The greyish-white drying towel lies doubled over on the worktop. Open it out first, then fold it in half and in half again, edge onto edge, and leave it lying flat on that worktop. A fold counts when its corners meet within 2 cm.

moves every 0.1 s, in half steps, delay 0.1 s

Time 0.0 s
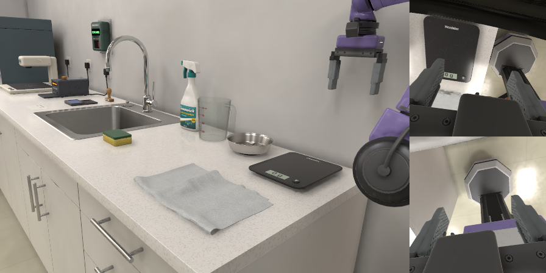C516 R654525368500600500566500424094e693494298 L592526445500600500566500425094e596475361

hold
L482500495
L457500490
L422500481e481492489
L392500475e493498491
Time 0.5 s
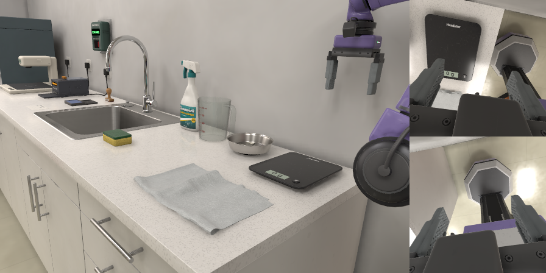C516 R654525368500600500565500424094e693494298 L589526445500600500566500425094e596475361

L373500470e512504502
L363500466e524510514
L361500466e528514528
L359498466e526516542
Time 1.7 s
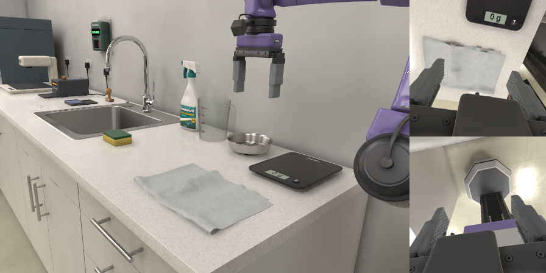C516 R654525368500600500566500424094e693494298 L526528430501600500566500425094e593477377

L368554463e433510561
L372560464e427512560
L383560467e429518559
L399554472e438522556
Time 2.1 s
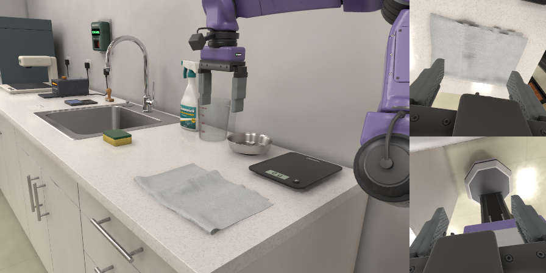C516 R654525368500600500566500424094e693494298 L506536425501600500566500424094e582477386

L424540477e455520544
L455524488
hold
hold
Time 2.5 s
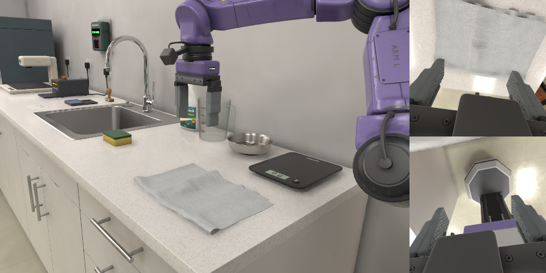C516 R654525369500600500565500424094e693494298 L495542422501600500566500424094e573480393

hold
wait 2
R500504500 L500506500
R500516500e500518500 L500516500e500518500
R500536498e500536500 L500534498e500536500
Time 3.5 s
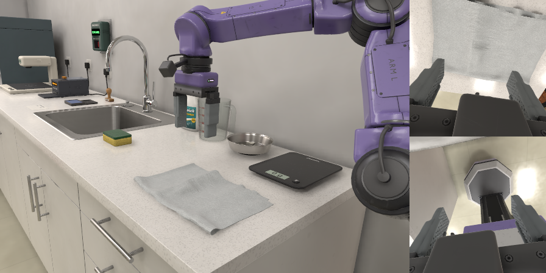C516 R654534368500600500565500424094e694504298 L494551422500600500566500425094e573489394

R500560500e500560500 L500560500e500558500
R500558500e500558500 L500558500e500558500
R500554500e498556500 L500554500e500556498
R500544500e494550499 L500544500e501556496
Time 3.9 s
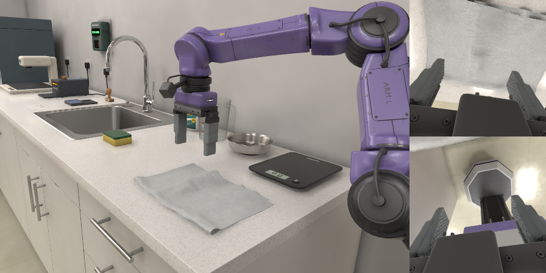C516 R654542368500600500565500424094e694510298 L494559422500600500566500425094e573496394

hold
R500512498
hold
hold
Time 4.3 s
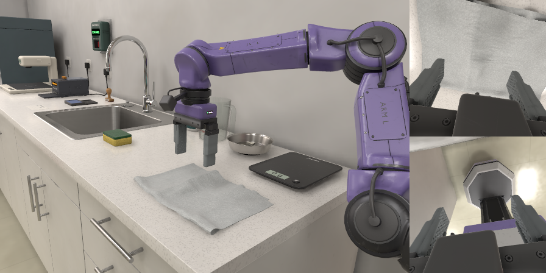C516 R654548369500600500566500424094e693517298 L494565422500600500566500424094e573503393

hold
L500506500
L498524498
L495548493
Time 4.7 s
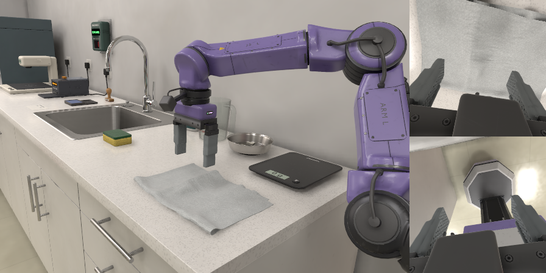C516 R654548368500600500566500424094e693517298 L494565422500600500566500425094e573503394

L493568493
L493578493e493516523
L495572495
L498560498
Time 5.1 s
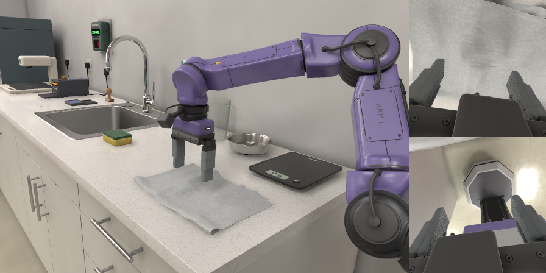C516 R654548368500600500565500424094e693517298 L493576421500600500566500425094e572505396

L500542498
L500530498
L500518498
L500510500
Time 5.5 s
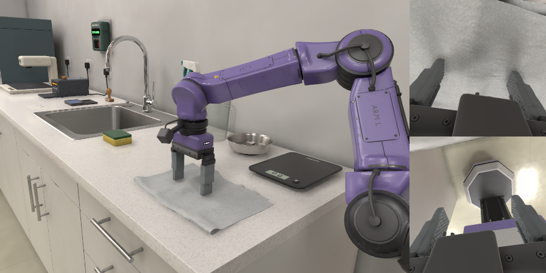C516 R654548368500600500565500424094e693517298 L493582421500600500566500424094e571506398

hold
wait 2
L493504509500484500500
L484504516500468500500
L477504523500454500500e482518524
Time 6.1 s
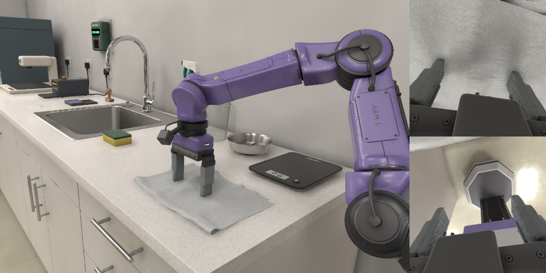C516 R654548368500600500566500424094e693517298 L493582421500600500568500427094e570506399

L474504527500448500500e480520527
L474504527500444500500e480522525
L474504525500444500500e479520523
L472504524500444500500e477520521
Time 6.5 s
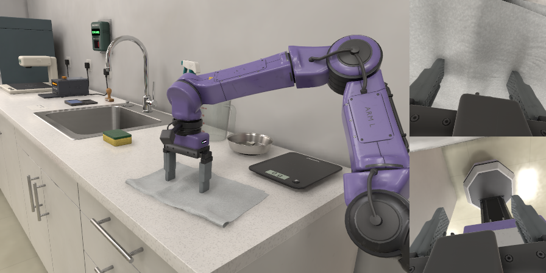C516 R654548368500600500566500424094e693517298 L490582424500600500583500444094e568509402

L473504522500446500500e475518519
L473504520500446500500e475518517
L473504518500444500500e475518517
L471504518500444500500e476518515
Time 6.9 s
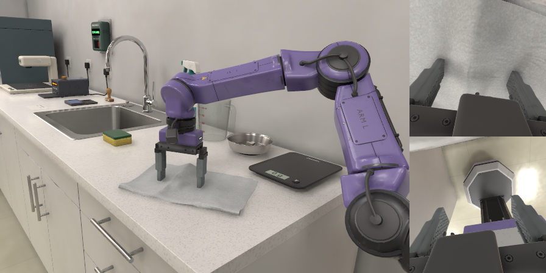C516 R654548368500600500565500424094e693517298 L486582428500600500595500470094e565511405

L471504516500444500500e474518514
L470504514500444500500e474516512
L470504514502446500500e474516512
L470504512502446500500
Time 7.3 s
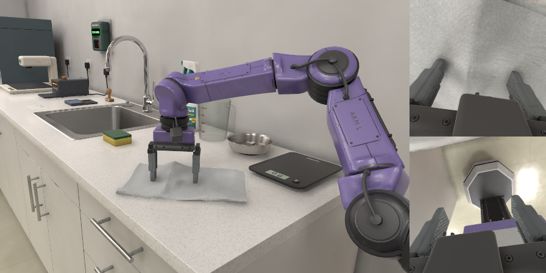C516 R654548368500600500565500424094e693517298 L481582430500600499600500502094e560514407

L470504512500446500500
L470504510500444500500
L468504510500444500500
L469504508500444500500
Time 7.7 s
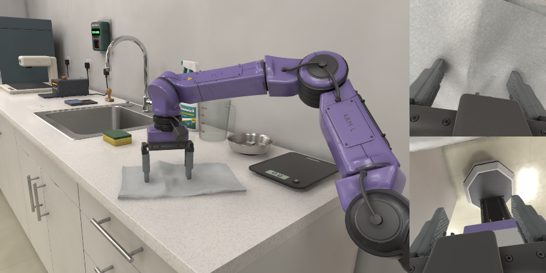C516 R654548368500600500566500424094e693517298 L477582432500600500596500527094e557516408

L471504508500444500500
L471504508500444500500e475520509
L471502508500448500500
L479496505500462500500
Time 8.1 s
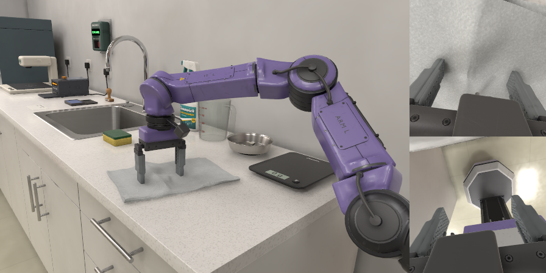C516 R654548368500600500566500424094e693517298 L473582433500600500584500554094e552518409

L487488504
L494472501
L500456502500494502500
L508452513500482502500
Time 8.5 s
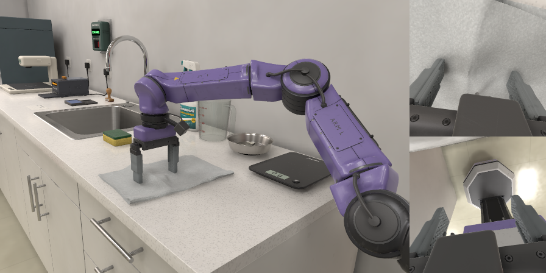C516 R654548368500600500566500424094e693517298 L470581434501600500575500567094e550519409

L516460527500468500500
L523470538500456500500
L526476544500450500500
L528478544500448500500e515506510
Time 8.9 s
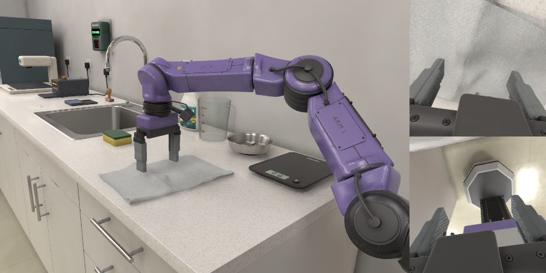C516 R654548368500600500565500424094e693517298 L472574437500600500565500576094e551518408

L528480544500448500500
L528482546500448500500
L527484548502448500500
L526486548502448500500
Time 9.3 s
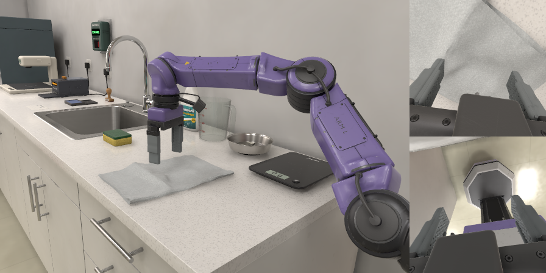C516 R654548368500600500565500424094e693517298 L476571444500600499542501591094e553519409

L527486548502448500500
L525488550500448500500
L525492550500446500500
L525496550500446498500
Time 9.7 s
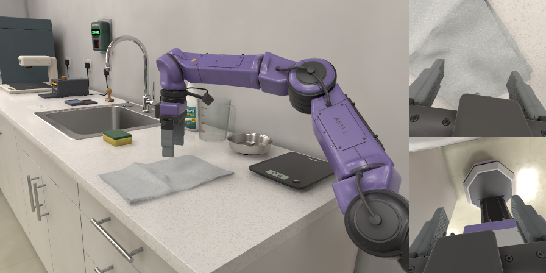C516 R654548368500600500565500424094e693517298 L481569452500600500512500599094e553520410

L525498552500446500500e498516512
L525498552502448500500e498518514
L525498552500448500500e496520514
L525500552502448500500
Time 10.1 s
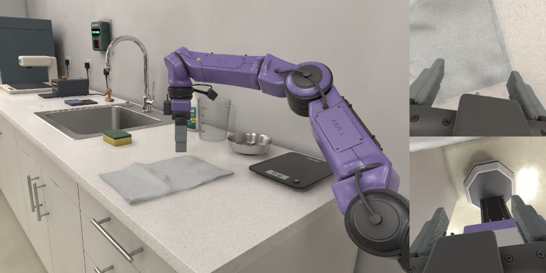C516 R654548368500600500566500424094e693517298 L484569459500600499487501599094e553521412

L523500552500448500500
L521502551502448500500
L521502551500448500500
L521504553502448500500
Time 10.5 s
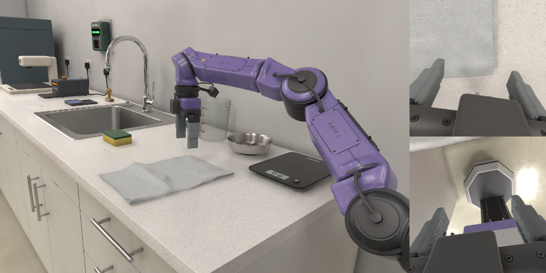C516 R654548368500600500566500424094e693517298 L488569467500600499460500592094e552524414

L519504551500450500500
L515502538502462500500
hold
hold
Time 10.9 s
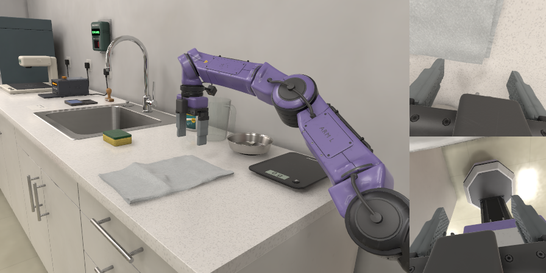C516 R654548368500600500566500424094e693517298 L491569475500600499437500578094e548528415

hold
hold
hold
L510518501498500498460
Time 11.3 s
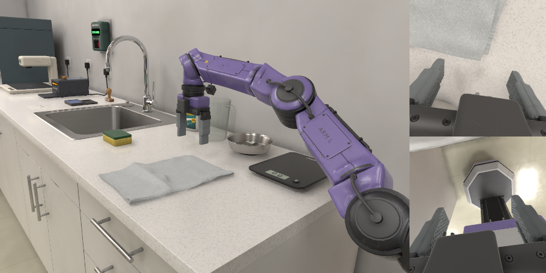C516 R654548368500600500565500424094e693517298 L492569476500600500434500575094e548529415

L520534503497500495460
L524552503495500495460
L522558505495500495475e524518518
L514554502
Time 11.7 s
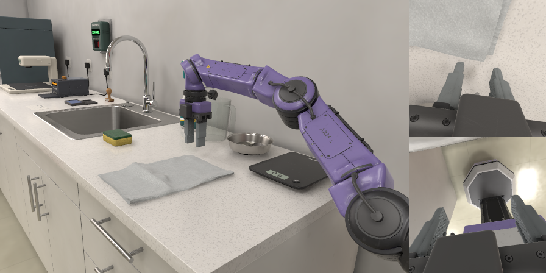C516 R654548368500600500565500424094e693517298 L495576477502600498434503575029e551530417

L508544501
L502534500
L500524498
L500516500
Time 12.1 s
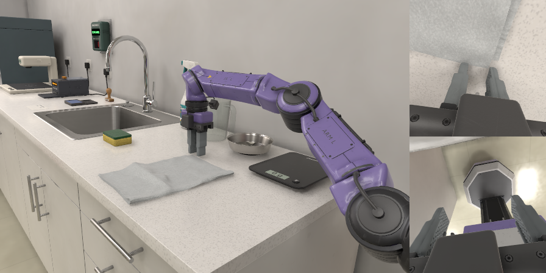C516 R654548368500600500566500424094e693517298 L495582477502600497434504575029e553532419

hold
hold
L500504500
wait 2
L500504500500500500490
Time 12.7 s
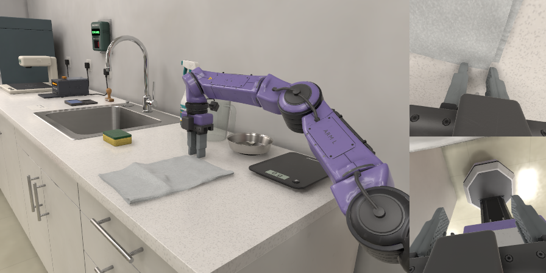C516 R654548368500600500566500424094e693517298 L495582477502600497434503575029e553532419

L500504500500500500490
L500504500500500500490
L500504500500500498490
L500504500500500498495
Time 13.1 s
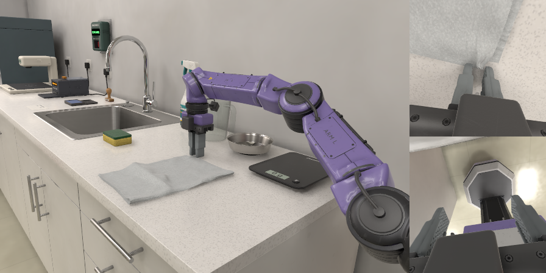C516 R654548368500600500565500424094e693517298 L495582477502600497434503575009e553532419

hold
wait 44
L500498500
L502488498
L507474495
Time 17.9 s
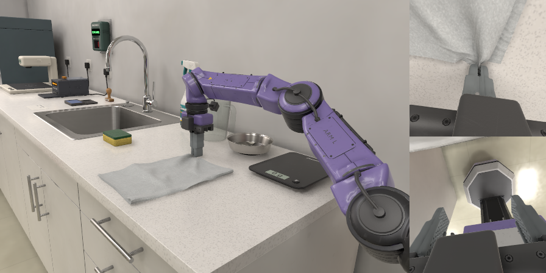C516 R654548368500600500565500424094e693517298 L496582477502600497434504575002e553531419

L510460489502500502500
L514444484
L519430477503500505500
L522424475
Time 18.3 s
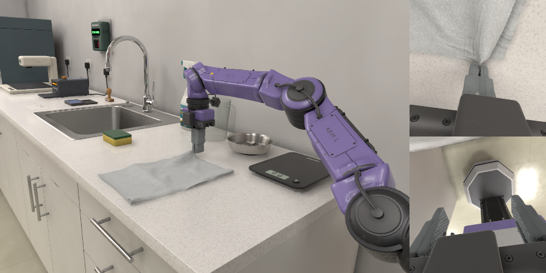C516 R654548368500600500565500424094e693517298 L497576475502600498434502575002e556527417

L522426475504500503500e533462480
L519440478
L512462486
hold
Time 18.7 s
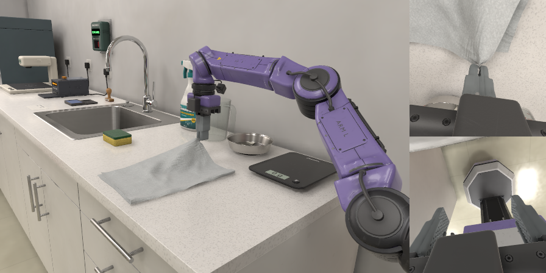C516 R654548368500600500565500424094e693517298 L500566472500600500434500575002e560522414

hold
hold
hold
hold
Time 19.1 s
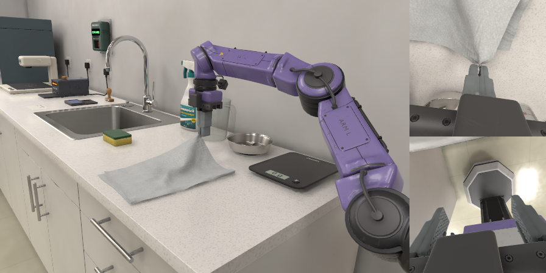C516 R654548368500600500566500424094e693517298 L501564471500600500434500575002e560521413

hold
L510478489
L519454477
L534428460
L546414446
L556416431e567448455
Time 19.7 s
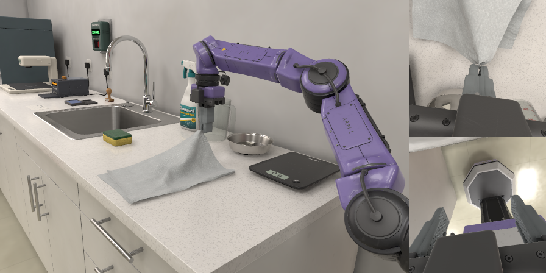C516 R654548369500600500566500424094e693517298 L503559469500600500434500575002e563518411

L566424422e582452451
L571436415e592456448
L575446410e595462443
L578462406e599470441
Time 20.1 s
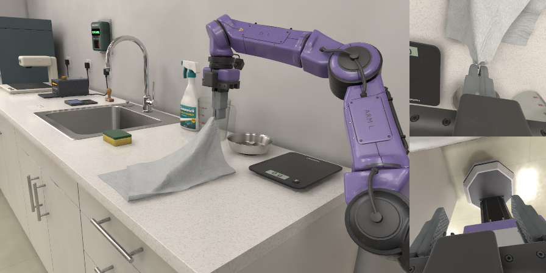C516 R654548368500600500565500424094e693517298 L513546456500600501434500575002e578509402

L580478404e603482440
L580504404e609496445
L578528408e610508451
L575552412e607520457
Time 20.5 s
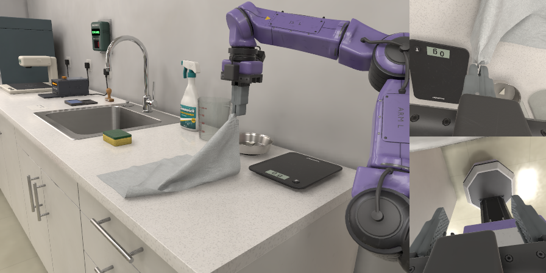C516 R654548368500600500565500424094e693517298 L523543443500600501434499575002e590507395

L571568415e603528460
L566578420e596536461
L564582422e590542462
L561588428e584546465
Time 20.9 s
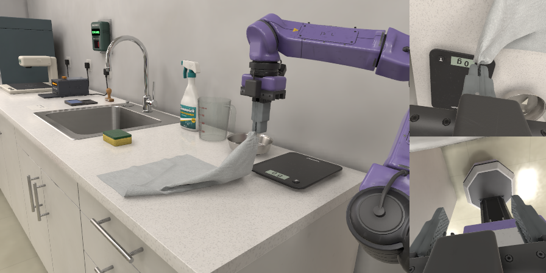C516 R654548368500600500565500424094e693517298 L534551430500600501434500575002e606510388

L556592431e577548467
L551596437e569548469
L544594444e560546472
L537584455e549544481
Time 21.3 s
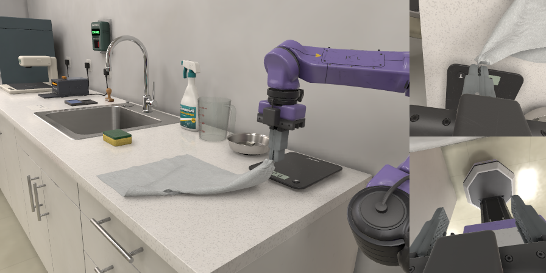C516 R654548368500600500565500424094e693517298 L543565419500600500434500575002e618518382

L529572464e541544494
L520556475e532542503
L515542482e525538510
L508526489
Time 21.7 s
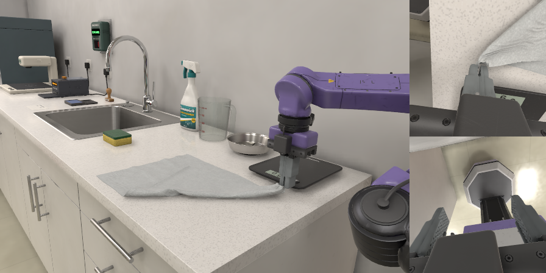C516 R654548368500600500566500424094e693517298 L548577412500600500434500575002e626524380

hold
hold
hold
L500500500
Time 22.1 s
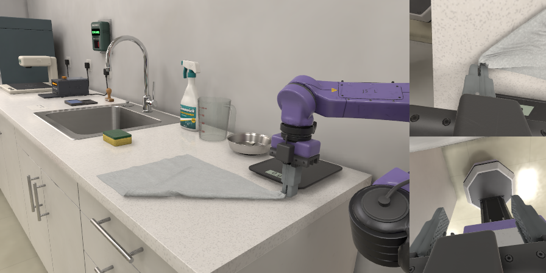C516 R654548368500600500566500424094e693517298 L549581411500600500434500575002e627528381

hold
L500500500500500500540
R500500500 L500500500500500500540
L500500500500500500540
L500500500500500500540
L500500500500500500540
L500500500500500500540
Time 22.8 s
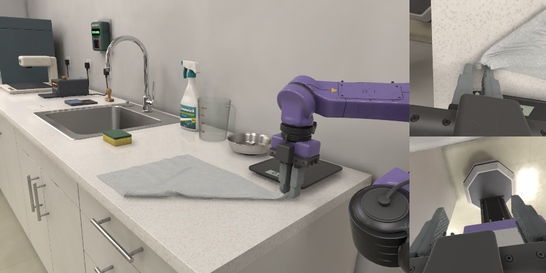C516 R654548368500600500565500424094e693517298 L549581411500600500434500575042e627528381

L500500500500500500517
hold
L500498500
L502486498
L500472498
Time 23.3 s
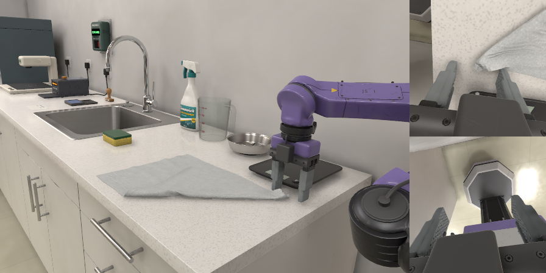C516 R654548368500600500565500424094e693517298 L549581411500600500434500575059e627528381

L496452501500502500500
L485440508500506500500e482476501
L458438526500514500500e458464528
L429444544500522500500e434458555
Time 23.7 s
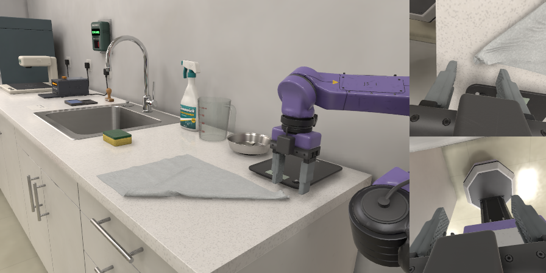C516 R654548368500600500566500424094e693517298 L549575411500600500435500576059e626525380

L404456561500528500500e411452574
L391466571500530500500e398456580
L384476575500530500500e390462579
L382484576500530500500e385470573
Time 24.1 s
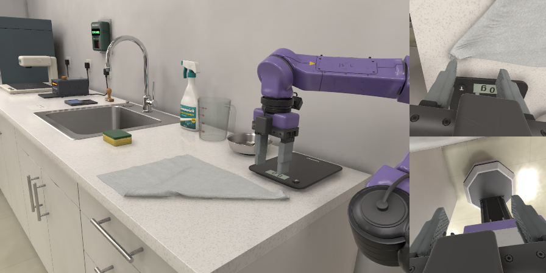C516 R654548368500600500566500424094e693517298 L537567419500600500445501584059e615518390

L382494576502532502500e381480568
L382500578502532502500e380488562
L380508578502532502500e377498557
L382514576502530500500e376504551
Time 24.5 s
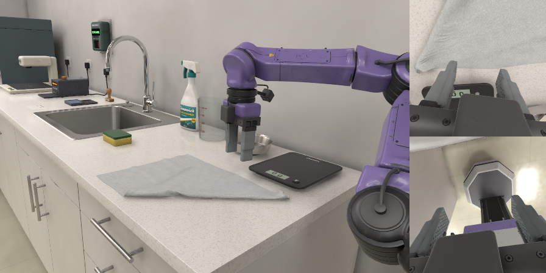C516 R654548368500600500566500424094e693517298 L519565431500600499460501591059e597514401

L389522573502530500500e378512545
L397526568502528500500e387518539
L413526558502524502500e405522529
L431524545502518502500e426522522
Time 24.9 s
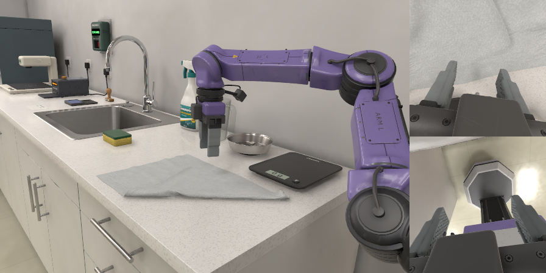C516 R654548368500600500566500424094e693517298 L502567443501600499475501597059e577515408

L458516528502512502500
L478508515
hold
hold
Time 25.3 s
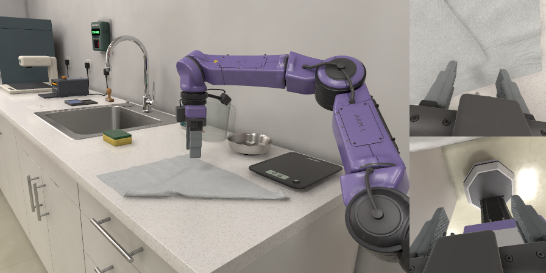C516 R654548368500600500565500424094e693517298 L493570449500600499483501599059e568518411

hold
hold
L500518500
L498536500498500500500
L498550500496500499500
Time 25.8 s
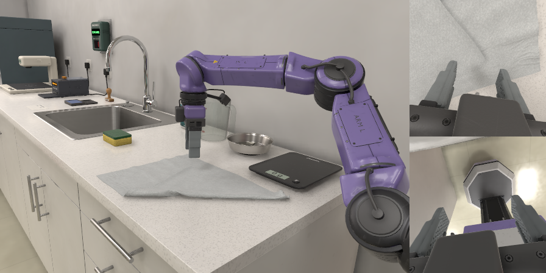C516 R654548368500600500565500424094e693517298 L493571449500600500483500599059e568518411

L498552500
L498546500
L500538498
L500528500
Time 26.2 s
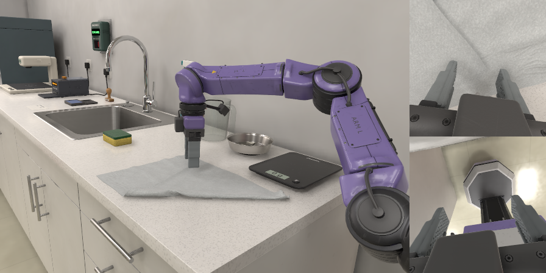C516 R654548369500600500566500424094e693517298 L492578449500600498483502599059e568520413

L500520498
L500514500
hold
hold
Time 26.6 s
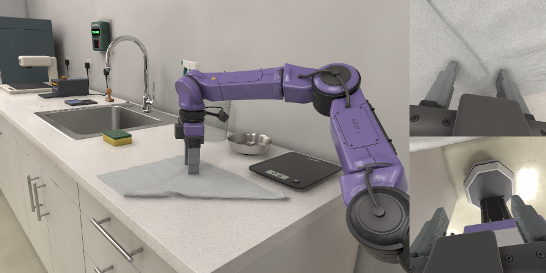C516 R654548368500600500566500424094e693517298 L492582449500600498483502599059e568521414

hold
hold
L500504500498500500490
L500504500498500500490
L500504500498500500490
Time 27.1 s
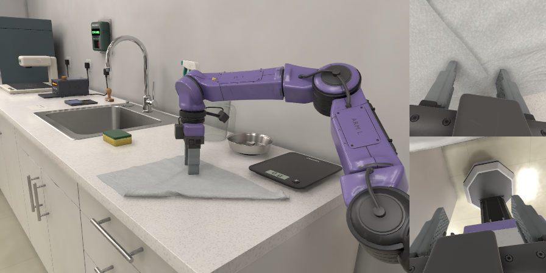C516 R654548368500600500566500424094e693517298 L492582449500600498483501599050e568521414

L500504500498500498490
L500504500498500498490
L500504500498500500490
L500504500500500500494e503506505
